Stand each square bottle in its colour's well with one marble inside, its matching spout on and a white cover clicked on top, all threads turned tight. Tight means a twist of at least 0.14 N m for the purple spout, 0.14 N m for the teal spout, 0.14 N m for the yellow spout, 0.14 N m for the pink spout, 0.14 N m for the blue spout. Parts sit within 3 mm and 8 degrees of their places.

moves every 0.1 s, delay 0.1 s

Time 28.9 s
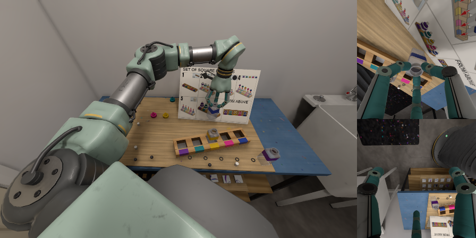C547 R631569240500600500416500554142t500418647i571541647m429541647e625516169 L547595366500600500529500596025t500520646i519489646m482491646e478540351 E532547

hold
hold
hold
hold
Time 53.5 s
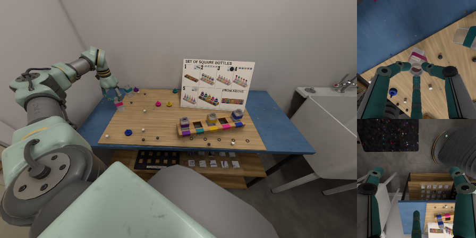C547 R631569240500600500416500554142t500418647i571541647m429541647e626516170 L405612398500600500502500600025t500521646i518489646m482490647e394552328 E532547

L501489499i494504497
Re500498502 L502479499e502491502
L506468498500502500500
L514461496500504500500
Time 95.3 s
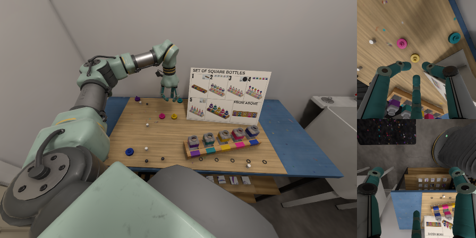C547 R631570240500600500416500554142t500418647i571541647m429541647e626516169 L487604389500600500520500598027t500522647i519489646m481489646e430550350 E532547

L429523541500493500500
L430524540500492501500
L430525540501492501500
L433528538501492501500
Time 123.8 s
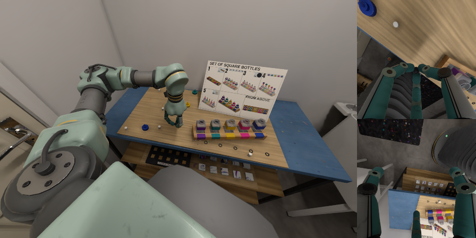C547 R631570240500600500416500554142t500418647i571541647m429541647e626516169 L504607346500600500552500586010t500512646i512493646m488493646e434555351 E532547

L582473504
L583475505
L583478505
L584480505
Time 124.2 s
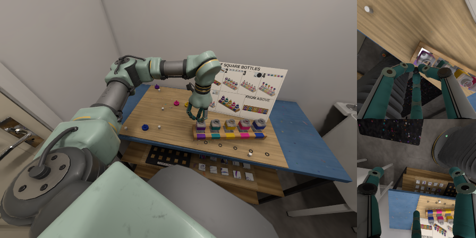C547 R631570240500600500416500554142t500418647i571541647m429541647e625516169 L530599348499600500552501586010t500512646i512493646m488493646e460549354 E532547

L584484505
L583492505
L578501504501501499500
L563513503
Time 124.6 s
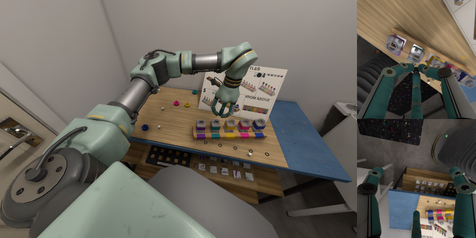C547 R631570240500600500416500554142t500418647i571541647m429541647e625516169 L556596349499600499552501586010t500512646i512493646m488493646e486545349 E532547

L545523503
L525527502
L510525501
L502517501
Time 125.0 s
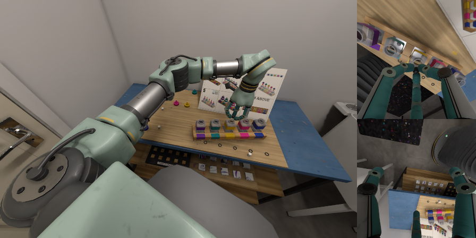C547 R631570240500600500416500554142t500418647i571541647m429541647e625516169 L567603350499600500552501585010t500512646i512493646m488493646e497549345 E532547

L499509500
hold
hold
hold
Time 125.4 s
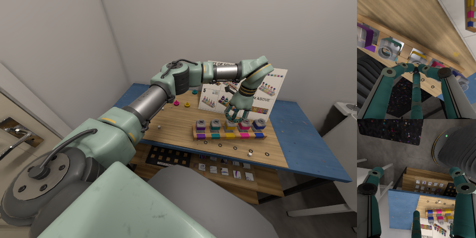C547 R631570240500600500416500554142t500418647i571541647m429541647e625516169 L568606350500600500552500585010t500512646i512493646m488493646e497550345 E532547

hold
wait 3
L497499499
hold
hold
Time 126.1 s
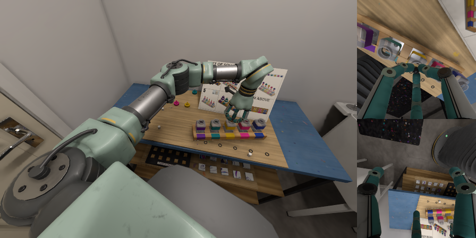C547 R631570240500600500416500554142t500418647i571541647m429541647e625516169 L568606350500600500552500585010t500512646i512493646m488493646e497550345 E532547

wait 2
L498498500t500495498i493504497m507504497
L498497500t500499500i499500500m501500500
L498496500t500502500i501499500m499499500
L498494500t500503500i502499500m498499500
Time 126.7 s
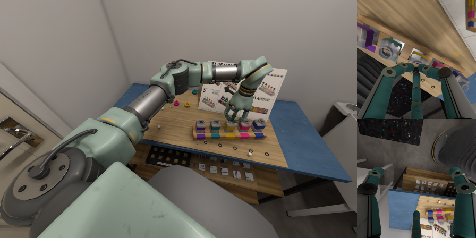C547 R631570240500600500416500554142t500418647i571541647m429541647e625516169 L567606350500600500552500585012t500513646i513493647m487493647e497550345 E532547

L497486499500499500500t500504499i503498499m497498499
L493477500500496500500t500508500i507496500m493496500
L478469501500489500500t500516500i514492500m486492500
L459467503500481499500t500515500m487493500
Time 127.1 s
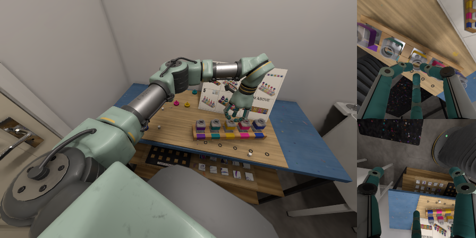C547 R631570240500600500416500554142t500418647i571541647m429541647e625516169 L567601350500600500551500586024t500520646i518490646m482490646e495547345 E532547

L438473504500478500500i509495500m491495500
L424482505500477500500
L415493506499480500500e423508519
L412501506499483500500
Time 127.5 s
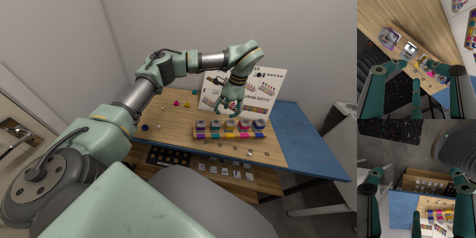C547 R631570240500600500416500554142t500418647i571541647m429541647e625516169 L549594352500600501530499595049t500533646i528484647m472484646e476545352 E532547

L412507506499486500500
L412510505500487501500
L413513505500488501500t500501501
L413514505500488501500
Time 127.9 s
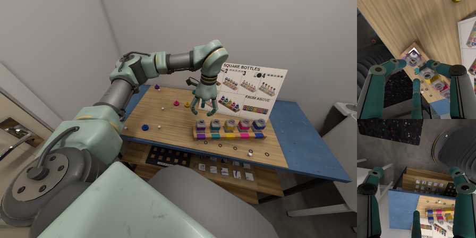C547 R631570240500600500416500554142t500418647i571541647m429541647e625516169 L523596354501600500515499599050t500533646i529484647m471484646e449549354 E532547

L413516506499488500500
L413518506499488500500
L414520506499487500500
L415522505500487501500
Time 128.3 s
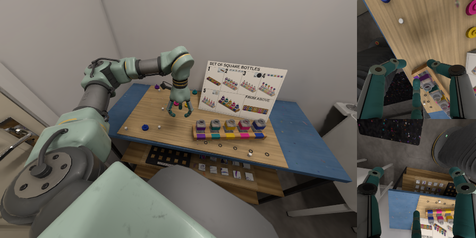C547 R631570240500600500416500554142t500418647i571541647m429541647e626516169 L496601356501600500502500600050t500534647i529484647m471484646e423553348 E532547

L416525505500485501500
L418528504500484501500
L421533504500483500500
L428536504500482500500
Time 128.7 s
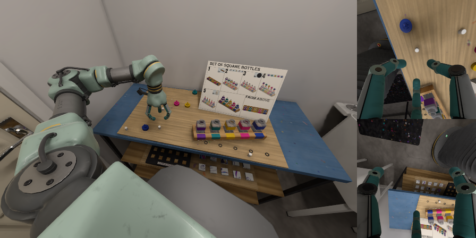C547 R631570240500600500416500554142t500418647i571541647m429541647e626516169 L471610358500600500486500599050t500534647i529484647m471484646e401556335 E532547

L444537503500484500500
L462535502500487500500
L480525500
L491514500
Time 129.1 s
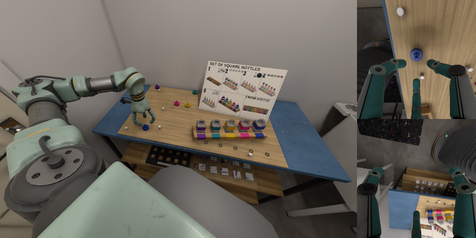C547 R631570240500600500416500554142t500418647i571541647m429541647e626516170 L455620359501600500471501596050t500534647i529484647m471484646e392556327 E532547

hold
hold
hold
hold
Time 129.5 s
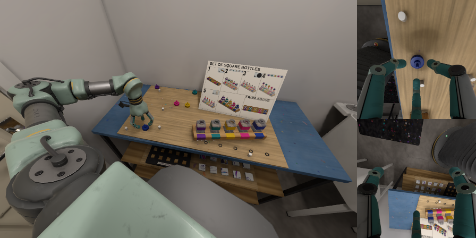C547 R631570240500600500416500554142t500418647i571541647m429541647e626516170 L452624359501600500468500595050t500534647i529484647m471484646e391556325 E532547

hold
hold
L501499499
hold
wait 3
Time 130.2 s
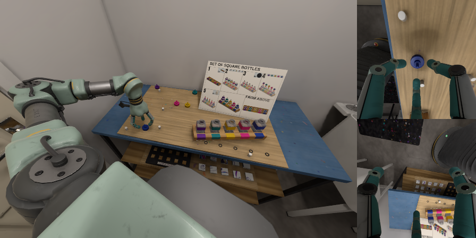C547 R631570240500600500416500554142t500418647i571541647m429541647e626516170 L453624359501600500468500595050t500534647i529484647m471484646e391556325 E532547

L500506500500500501500
L500514501
L500521501
L500523501
L500520500
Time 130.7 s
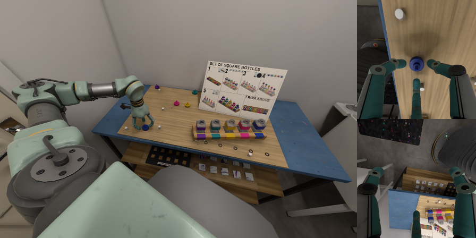C547 R631570240500600500416500554142t500418647i571541647m429541647e626516170 L453628359500600500468500595050t500534647i529484647m471484646e392557326 E532547

L499515499
L499509499
hold
hold
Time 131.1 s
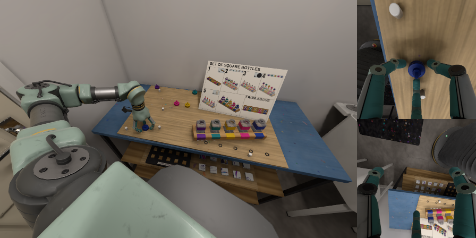C547 R631570240500600500416500554142t500418647i571541647m429541647e626516170 L453633359500600500468500595050t500534647i529484647m471484646e392559327 E532547

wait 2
Lt500494500i493504500m504502500
Li491505500
Lt500494500i496502500m504502500
Lt500494500i496502500m504502500
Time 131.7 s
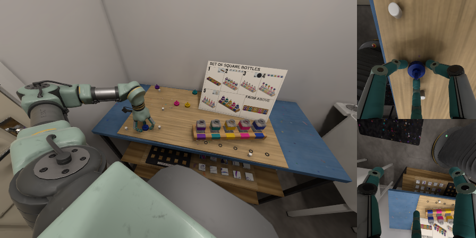C547 R631570240500600500416500554142t500418647i571541647m429541647e626516170 L453633360500600500468500595040t500529647i523487647m474485646e392559327 E532547

Lt500495500m504502500
Lm504502500
L500499499t500495498i494503498m505503498
Lt500490495i488507494m511506495
Lt500488495i486508493m513508494
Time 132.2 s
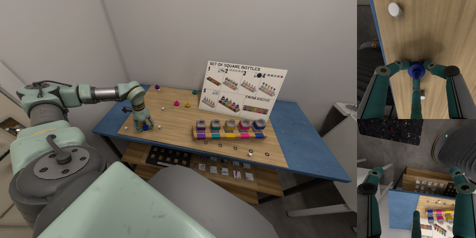C547 R631570240500600500416500554142t500418647i571541647m429541647e626516170 L453633360500600500468500595034t500525647i521488647m478487647e392559327 E532547

Lt500490496i487508494m512507495
L500493499t500489495i485509493m514508493
L500484499t500488495m515508493
L501471500501495499500
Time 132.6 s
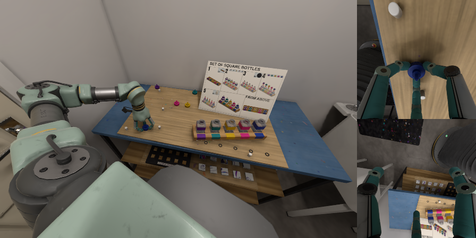C547 R631570240500600500416500554142t500418647i571541647m429541647e626516170 L453633359500600500468500595032t500524646i520488646m478487646e392559327 E532547

L503460499502487498500i485510492
L515453499503479496500
L535449498503474495500
L555452497502473495500
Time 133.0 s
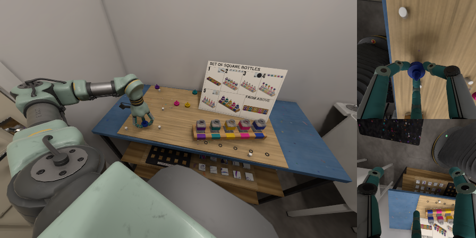C547 R631570240500600500416500554142t500418647i571541647m429541647e626516170 L455621360502600502455499590032t500524646i520488646m479487646e392556326 E532547

L571458497502476496500
L579466496501479496500e560503546
L584471496501482496500
L585476496501483496500
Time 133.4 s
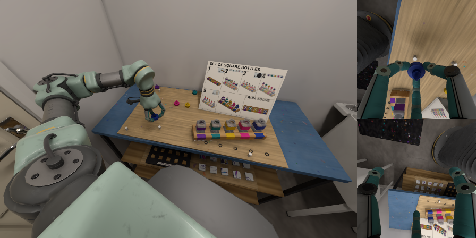C547 R631570240500600500416500554142t500418647i571541647m429541647e626516170 L476609359506600505434500575032t500524646i520488646m479487646e408557339 E532547

L586479496501484496500
L587483496501484496500
L588485496501485496500
L588488496501485496500
